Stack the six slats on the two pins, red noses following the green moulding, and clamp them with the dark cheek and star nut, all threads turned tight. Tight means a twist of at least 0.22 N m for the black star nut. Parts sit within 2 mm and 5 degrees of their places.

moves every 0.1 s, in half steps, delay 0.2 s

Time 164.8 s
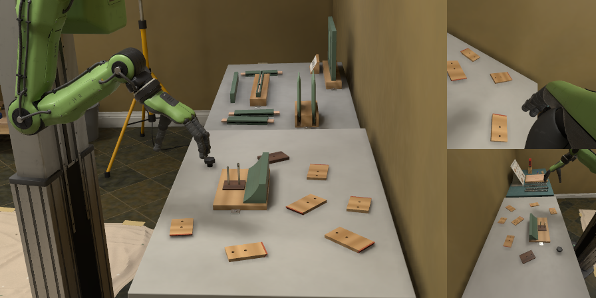C522 R472630583500600500596500471096t515488623i521606624m504606625r487607622e384611606

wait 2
Ri501500500r500489501
Ri502500500m501500500r500458494
Rm502500500r502436467
Rm502500500r503448447
Ri501500500r502477457
Rr501496478
Rr500499493
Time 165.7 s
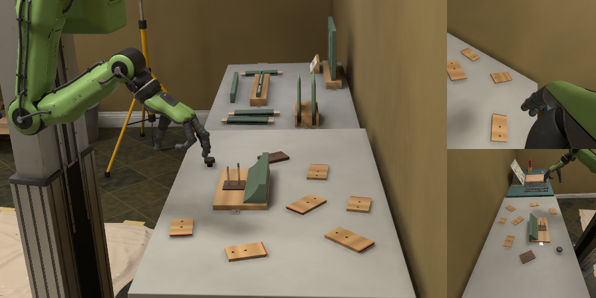C522 R472630583500600500596500471096t515488623i523606624m506606625r490540581e384611606

Rr500500495
Rr500501496 B500500503
B500500510
B500500521
B500500533
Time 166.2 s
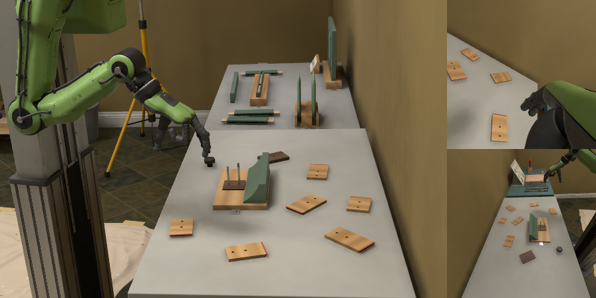C522 R472630583500600500596500471096t515488623i524605624m506606625r490540566e384611605

R502500501 B500500543
B500500553
B500500561
R501500503 B500500568
B500500573
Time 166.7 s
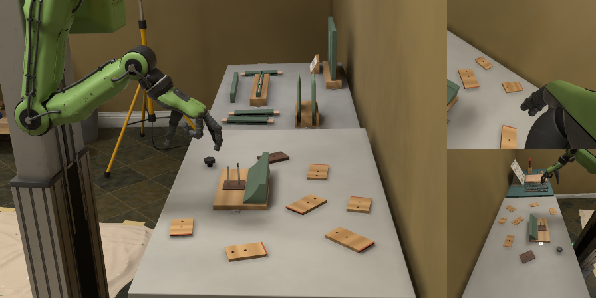C522 R480630593500600500599500485096t515488623i524605624m506606625r490540566e391611603

B500500578
B500500582
B500500584
B500500585
B500500584
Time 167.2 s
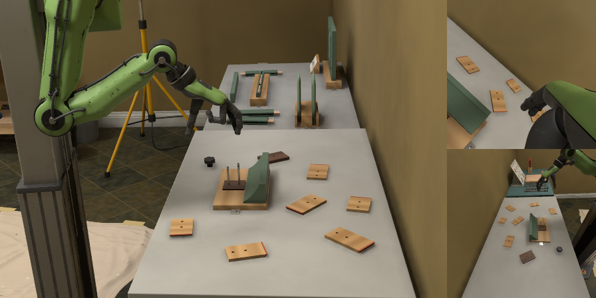C522 R491630616500600500599500513096t515488623i524605624m506606625r490540566e403611601

B500500581
B500500576
B500500571
B500500564
B500500556
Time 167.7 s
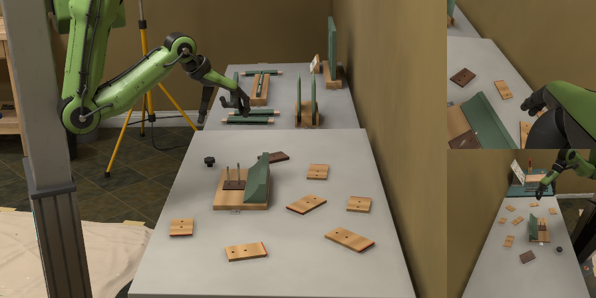C522 R495630643500600500591500541096t515488623i524605624m506606625r490540566e415611603

B500500547
B500500538
B500500527
R501500498 B500500516
R499500497 B498500507
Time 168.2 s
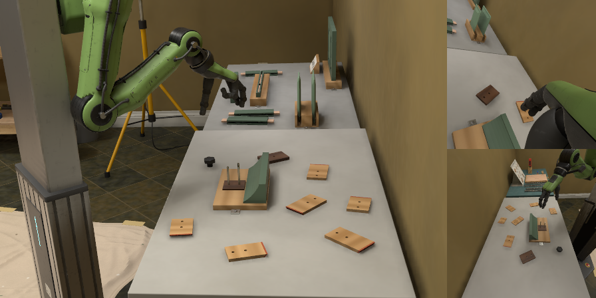C522 R494630659500600500583500556096t515488623i524605624m506606625r490540566e421611605

B489500506
B475500512
B460499520
B448499527
B442499529
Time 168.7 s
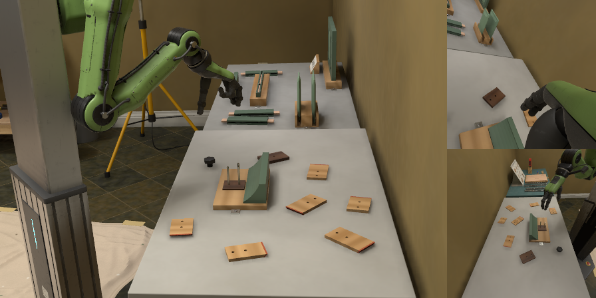C522 R489630659499600500580501559096t515488623i524605624m506606625r490540566e416611600

B441498530
R502500501 B446499529
B455499523
B468499515
R505502504 B484500508
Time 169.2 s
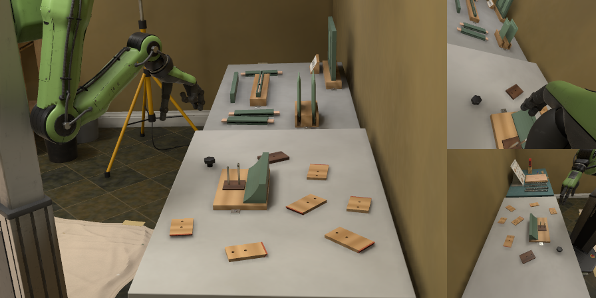C522 R463630649500600500574500567096t515488623i524605624m506606625r490540566e398611584

hold
hold
hold
hold
R495498496
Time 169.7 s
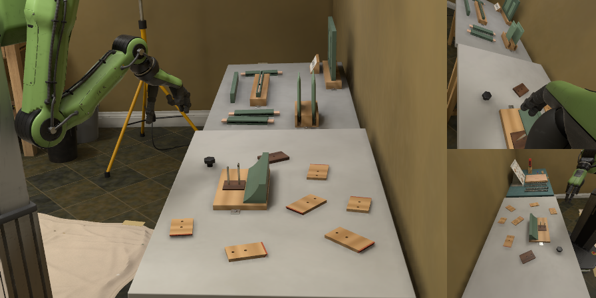C522 R459630647500600500573500569096t515488623i524605624m506606625r490540566e395611582

hold
hold
hold
R528502498499506497500t500506501i500490501m500493500
R557500491496512494500t500512501i500485501m500488500
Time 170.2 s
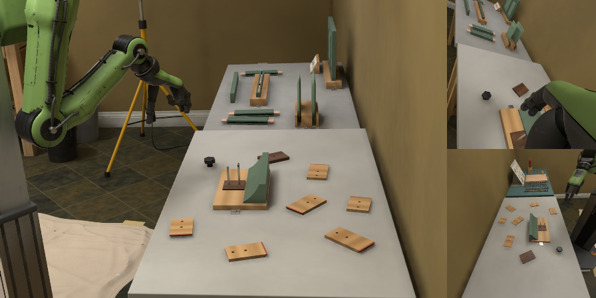C522 R459630647500600500573500569096t515488623i524605624m506606625r490540566e396611582

R595502487495518491500t500512501m500488500
R619502487493524490500t500506500i500496500m500495500
R632502487493526492500t500505500i500499500m500495500
R634498488493528492500t500506501i500497500m500497500
R632494487494530493500t500502500i500499500
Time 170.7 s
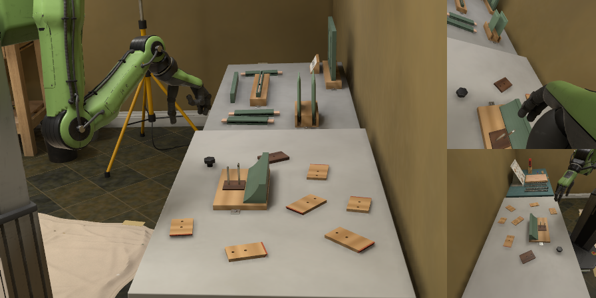C522 R479630644505600496582498558078t515500624i524591625m506594625r490540566e421612577

R630492486494530493500
R631490484496530494500
R634490483498532495500
R633486480500532496500
R631482480499532497500
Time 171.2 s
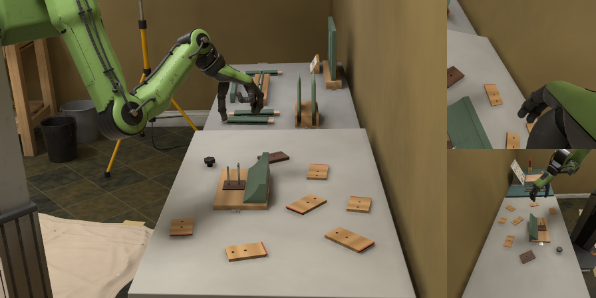C522 R513629641508599489594496534073t515503624i524590626m506591625r490540566e448606582

R628478476501532498500
R628476472503534499500
R628474467504534500500
R626470462506534501500
R622464456508534502500
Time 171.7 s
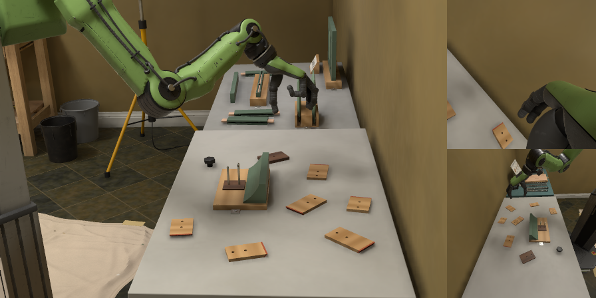C522 R547624635505599488600495504073t515503624i524590626m506591625r490540566e469595593

R614460450511532501500
R596460450511528501500
R577466454511524501500
R553474463509518500500
R533482476507512499500
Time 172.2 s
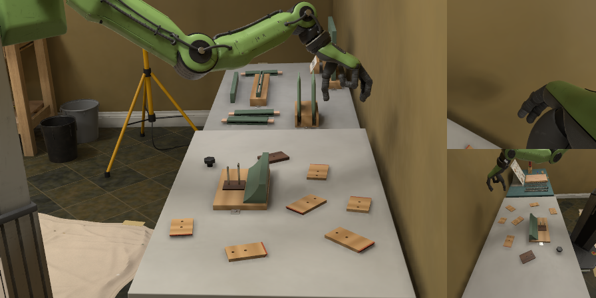C522 R576615624500600496597499476073t515503624i524590626m506591625r490540566e486576601

R515490487
hold
hold
hold
hold
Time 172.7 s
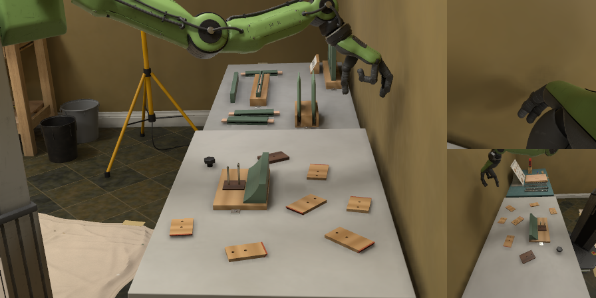C522 R582612620500600500595500468073t515503624i524590626m506591625r490540566e489571602

hold
R499504502
R499512502e500510500
R499522502e500522500
R500528500e502532501
R500534500e502536501
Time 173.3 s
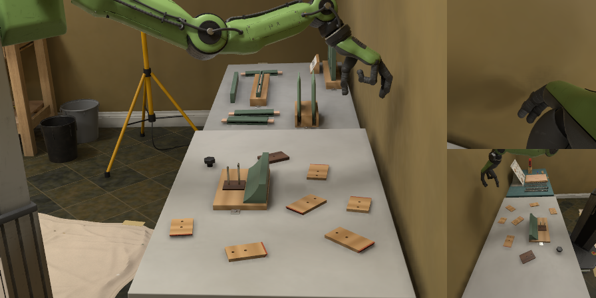C522 R582614620500600500595500469073t515503624i524590626m506591625r490540566e488573602

R500542500e500540500
R500550500e499542502
R499552502e499544502
R499546502e500544500
R500544500e500544500
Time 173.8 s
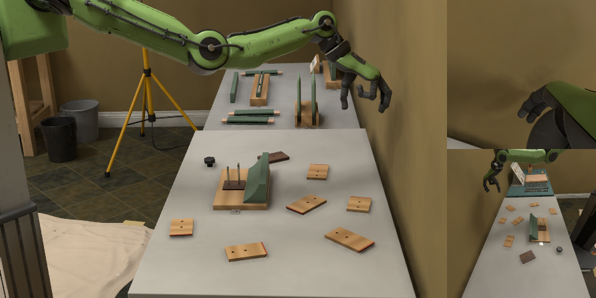C522 R582625620500600500595500469073t515503624i524590626m506591625r490540566e488583602

R500542500e500544500
R500542500e500544500
R498544499e500544500
R498542499e500542500
R500538500e500540500
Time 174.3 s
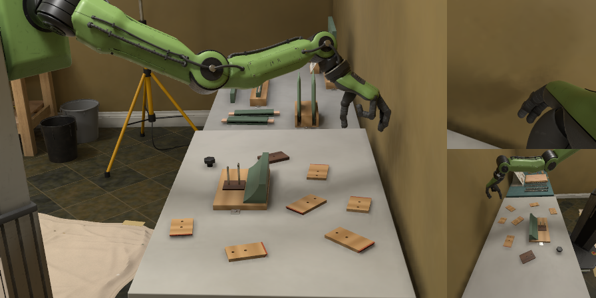C522 R582636620500600500595500469073t515503624i524590626m506591625r490540566e488595602

R500542500e502540501
R500542500e500540500
R500542500e500540500
R499540502e500540500
R499536502e500540500
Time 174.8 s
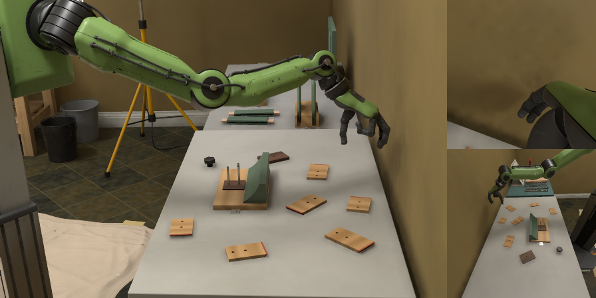C522 R582647620500600500595500469073t515503624i524590626m506591625r490540566e488606602

R499540502e500540500
R500538500e502540501
R500540500e500542500
R500542500e500544500
R500542500e500544500
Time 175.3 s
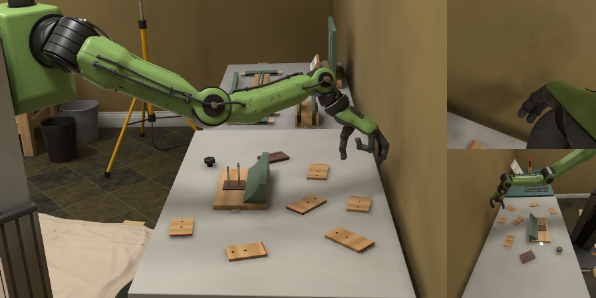C522 R582658620500600500595500469073t515503624i524590626m506591625r490540566e488616602

R500542500e500544500
R500546500e500544500
R500546500e500544500
R500542500e500544500
R499544502e500544500
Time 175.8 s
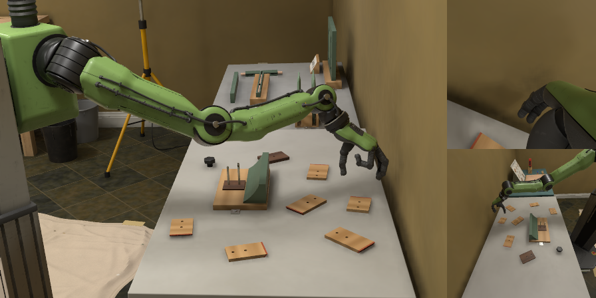C522 R582669620500600500595500469073t515503624i524590626m506591625r490540566e488628602

R500542500e500542500
R498542499e500542500
R500540500e500540500
R500540500e500540500
R499538502e502540501
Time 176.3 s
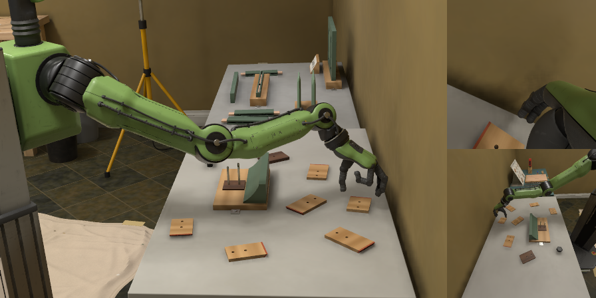C522 R582680620500600500595500469073t515503624i524590626m506591625r490540566e488639602

R499532502e502540501
R500524500e503534499
R500514500e503522499
R500506500
hold
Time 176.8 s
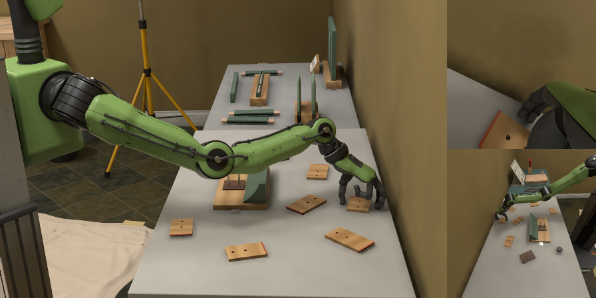C522 R582688620500600500595500469073t515503624i524590626m506591625r490540566e489648602

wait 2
Rt500503500i500498500m500497500
Rt500505500i500496500m500495500
Rt500505500i500496500
Rt500506500i500495500m500495500
Ri500495500m500495500
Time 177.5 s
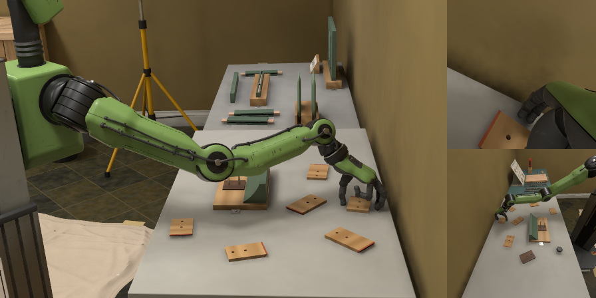C522 R582688620501600500595499469069t515505624i524588625m506589625r490540566e489648602

Rt500505500i500495500m500495500
Rt500505500i500495500m500495500
Rt500505500i500495500m500495500
Rt500506500i500495500m500495500
Ri500495500m500495500
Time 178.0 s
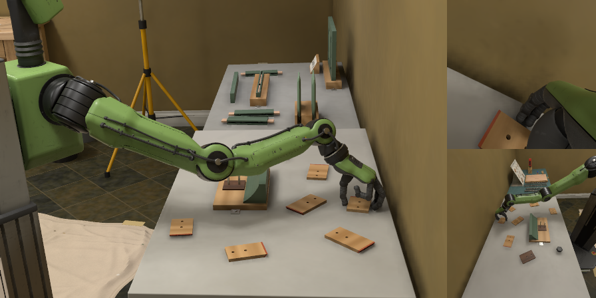C522 R582688620500600500595500469058t515509624i524580625m506583625r490540566e489648602

Rt500501500i500500499m500496500
Rm500496500
Rt500503500i500499500m500500501
Rt501508500i500496500m500498500r500500499
Rt501510500i500495500m500497500r500500497
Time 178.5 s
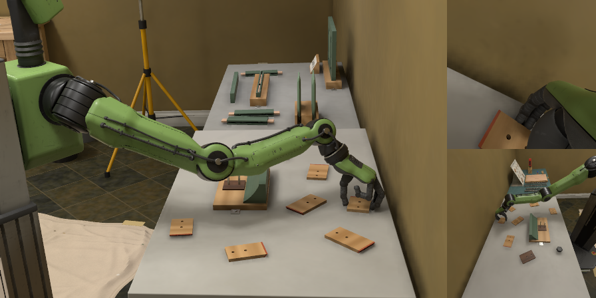C522 R582688620500600500595500469054t515509624i524579625m506578625r490540566e489648602

hold
Ri499495500r500500497
Rm500496499r500500497
hold
Rt500509499r500500497
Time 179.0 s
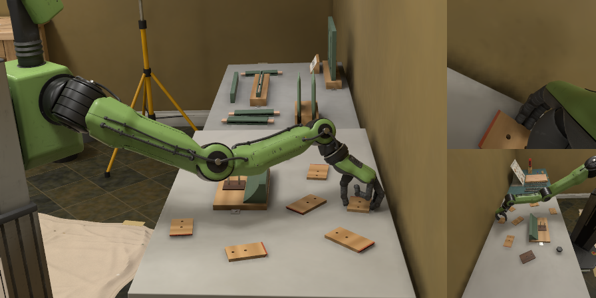C522 R582688620500600500595500469052t515510624i524577625m506578625r490540563e489648602

R498504499
R498496499r500501497e500492500
R500486500e500482500
R500474500e499470502
R499464502t501509500r500501499e500464500
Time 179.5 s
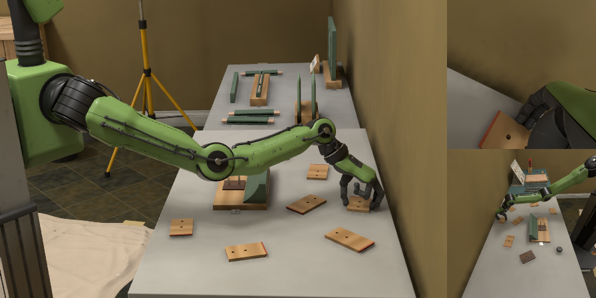C522 R582687620500600500595500469052t515511624i523577626m506578625r490541558e489646602

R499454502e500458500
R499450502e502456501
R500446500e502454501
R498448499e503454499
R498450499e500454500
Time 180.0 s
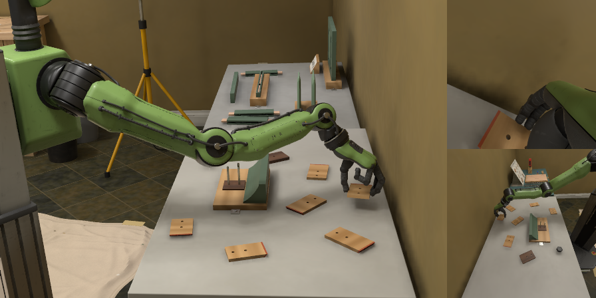C522 R582675620500600500595500469052t515511624i523577626m506578625r490542557e489635602

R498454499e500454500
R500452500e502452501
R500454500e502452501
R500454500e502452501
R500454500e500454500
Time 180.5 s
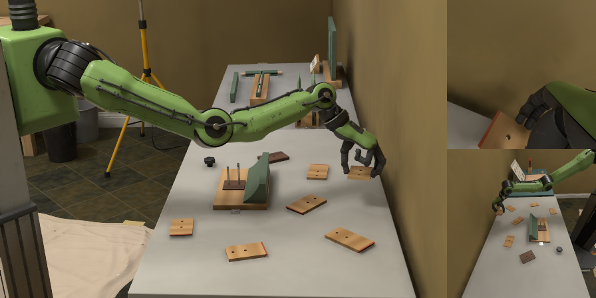C522 R582663620500600500595500469052t515511624i523577626m506578625r490542557e489623602

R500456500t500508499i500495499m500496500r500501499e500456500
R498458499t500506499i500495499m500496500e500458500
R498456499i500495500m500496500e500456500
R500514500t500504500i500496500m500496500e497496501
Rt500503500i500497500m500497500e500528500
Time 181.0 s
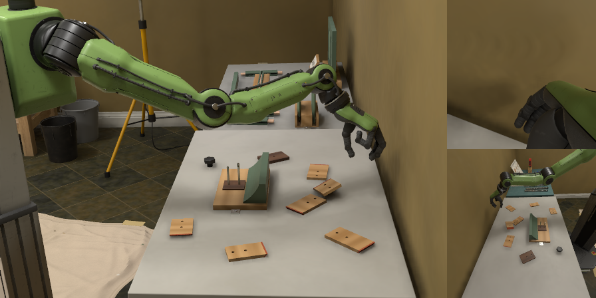C522 R582651620500600500595500469032t516523623i523569625m506571624r490543556e489611602

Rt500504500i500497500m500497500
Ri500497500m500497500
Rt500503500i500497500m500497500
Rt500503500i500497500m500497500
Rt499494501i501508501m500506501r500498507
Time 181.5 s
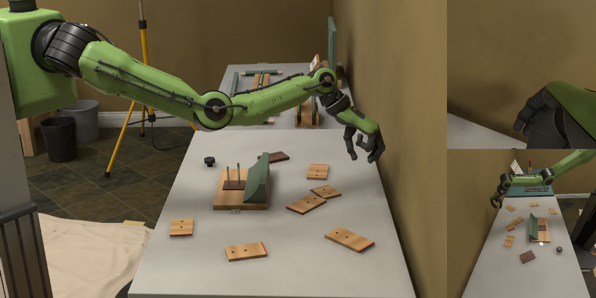C522 R582655620500600500595500469023t516528623i523564625m506566624r490543556e489615602

Rt499485501i501517501m500515501
Rt499477501i500523501m500522501r500499507
Rt500480500i500520500m500519500r500499505
hold
hold
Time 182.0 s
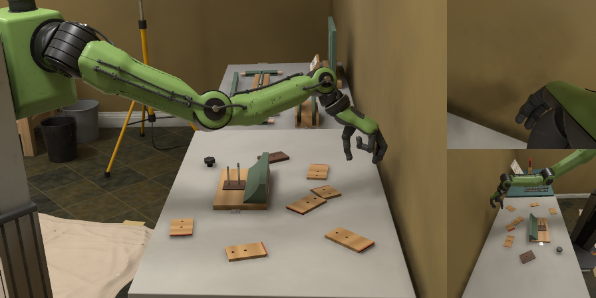C522 R582656620500600500595500469062t515508625i524586626m506586626r490541564e489615602

hold
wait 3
R500496500
R500486500
R500474500e500480500
R500460500e500462500
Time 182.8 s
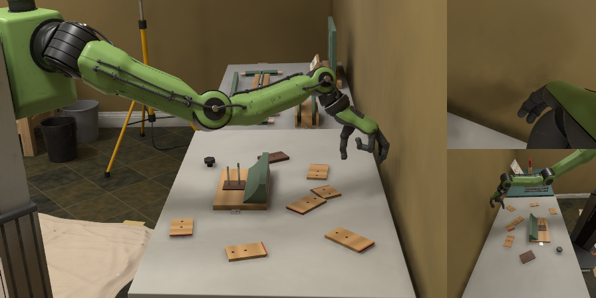C522 R582655620500600500595500469073t515503624i524591626m506591625r490540566e489615602

R499448502e500452500
R497446501e500454500
R498448499e500456500
R500454500e500456500
R500458500e500458500
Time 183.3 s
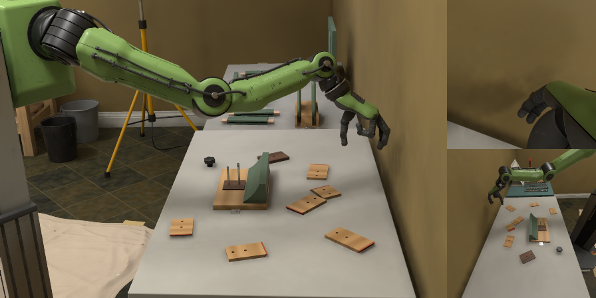C522 R582643620500600500595500469073t515503624i524591626m506591625r490540566e489604602

R500460500e500458500
R498460499e500458500
R498458499e500456500
R500454500e500456500
R499456502e500458500
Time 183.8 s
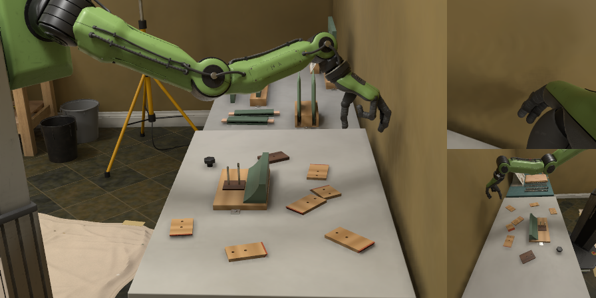C522 R582632620500600500595500469073t515503624i524591626m506591625r490540566e489592602

R499458502e500458500
R500466500e498460499
R500478500e498468499
hold
hold
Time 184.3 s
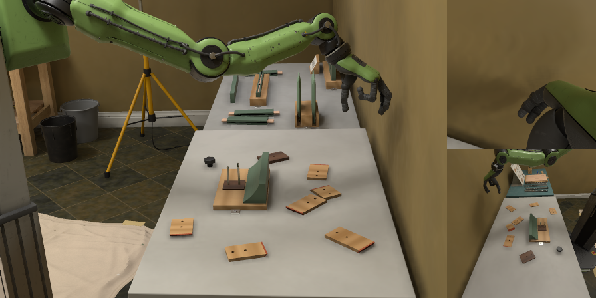C522 R582622620500600500595500469073t515503624i524591626m506591625r490540566e489582602

R500500500
hold
hold
B500500502
B500500508
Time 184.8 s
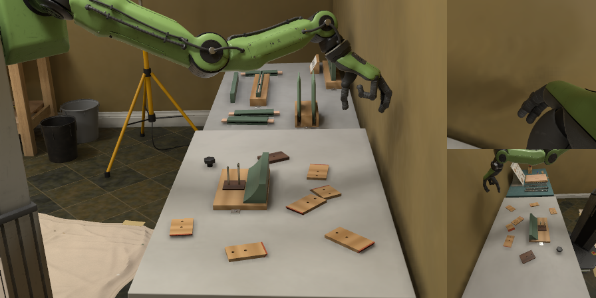C522 R582622620500600500595500469073t515503624i524591626m506591625r490540566e489582602

B500500518
B500500531
R497500505 B500500542
B500500552
R498498504 B500500560
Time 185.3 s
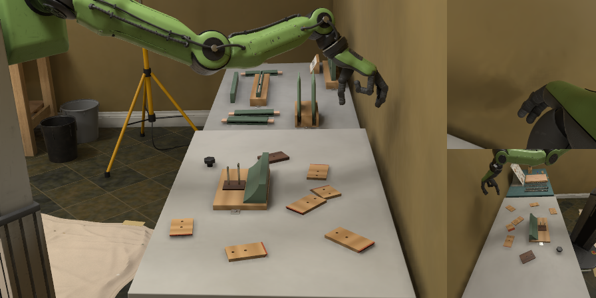C522 R581622637500600500597500476073t515503624i524591626m506591625r490540566e490582612

R499498502 B500500567
B500500573
B500500578
B500500582
B499500583
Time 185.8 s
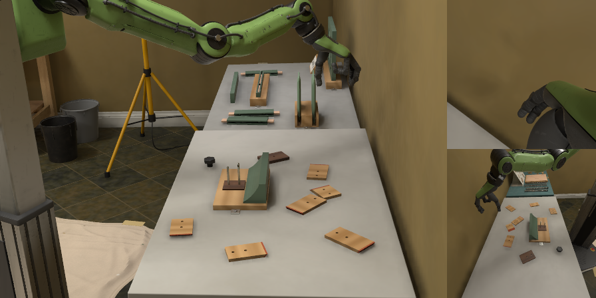C522 R570622687500600500600500501073t515503624i524591626m506591625r490540566e488582641

R497498501 B499500583
B500500581
B500500578
B500500573
B500500567
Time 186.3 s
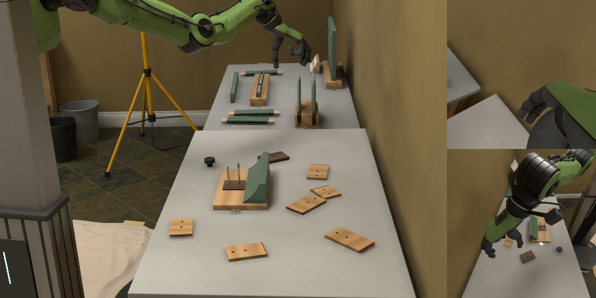C522 R541621742500600500595500530073t515503624i524591626m506591625r490540566e476582673

B500500559
R501500498 B500500550
B500500540
R503500499 B500500530
B499500518
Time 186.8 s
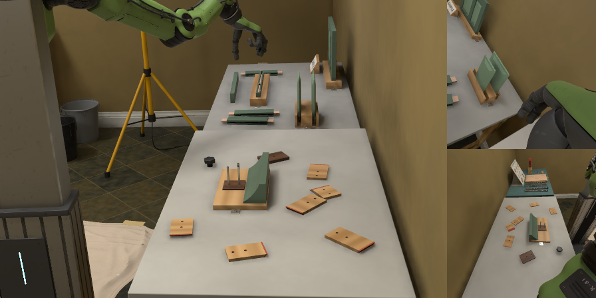C522 R513622774500600500587500548073t515503624i524591626m506591625r490540566e463582693

R503498499 B501500507
R504498497 B510500498
B525500492
B541500487
B551499483
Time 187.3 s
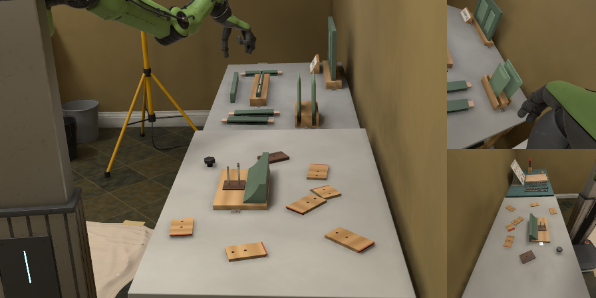C522 R509621780500600501586499551073t515503624i524591626m506591625r490540566e461582700

B554499482
B550499484
B539500489
B522500493
hold
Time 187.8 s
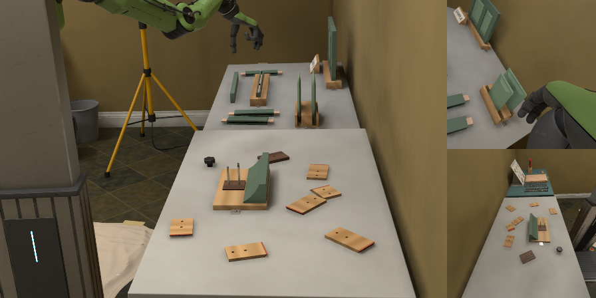C522 R517622800500600500589500546073t515503624i524591626m506591625r490540566e464582720

hold
hold
hold
hold
R509522486498506499500t500503500i500497500m500497500 B500500500
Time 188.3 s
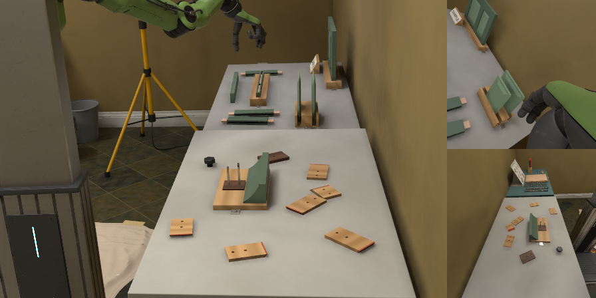C522 R518621799500600500589500546073t515503624i524591626m506591625r490540566e465582721

R517542459499512497500
R527564433500520496500i500501500m500499500
R535576417501522494500t500507500i500499500m500497500r500500499
R546578407500524491500t500501500m500499500r500500501
R554568404501522489500t500504500m500498500r500500499
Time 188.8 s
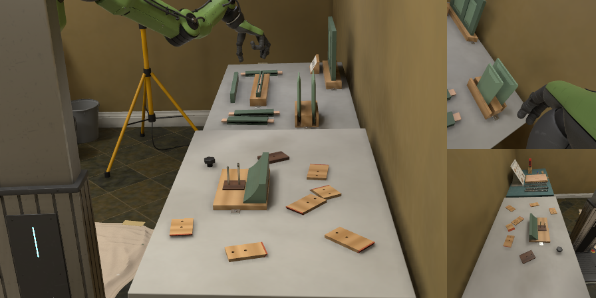C522 R523633788503600499594497534067t515507624i524590626m506588625r490540566e468589711

R564550402501520485500t500497500m500501500r500500501
R573534400501518483500t500498500
R583518404501516483500
R590510407501514483500
R589512409501512483500
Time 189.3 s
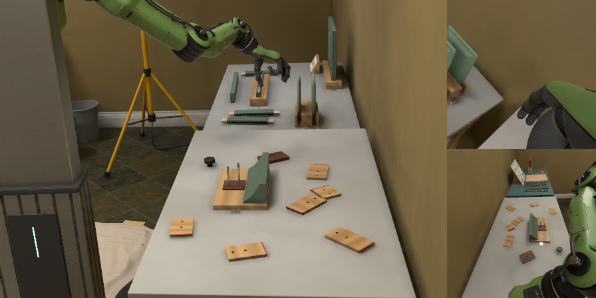C522 R541646763516599499597484517066t515507624i524588626m506588625r490540567e476594692

R584520405503508484500r500500499
R575534401502504486500
R566544396503502488500
R553554392503500493500
R544556388503496495500
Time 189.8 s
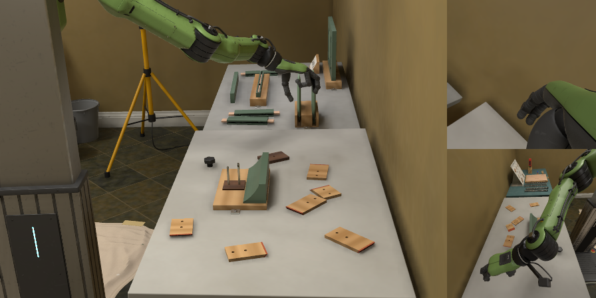C522 R562653738529596499595471511066t515507624i524588626m506588625r490540566e482590678

R531558386504492497500
R521556384504490502500
R508554380503490504500
R500550378501488507500
R491544377499486511500
